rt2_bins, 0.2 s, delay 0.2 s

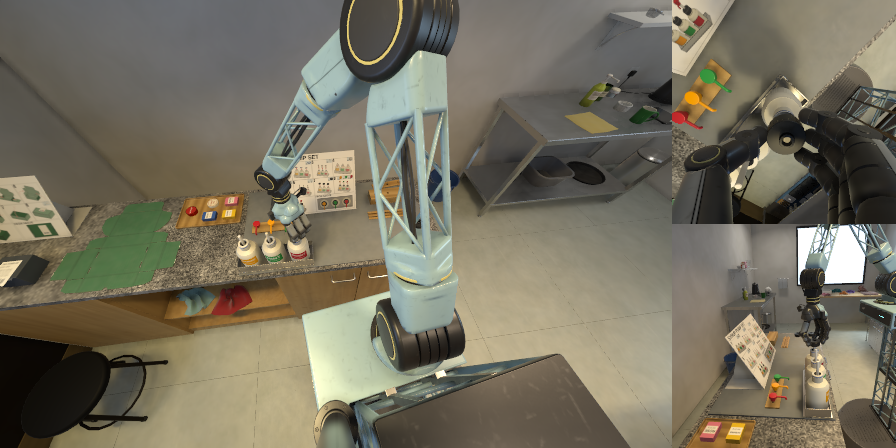R 526 220 216, -5 -5 -100, -84 -53 7, 47, tips 0 -33 176, 30 27 177, 0 37 179, -30 26 177. Base. Camera 10 185 940, 56 -15 -81, -26 -97 0

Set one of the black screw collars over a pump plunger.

0 128 128 119 128 128 128 202 128 128 128 128 128 128 128 128 128 128 128 128 128 128 128
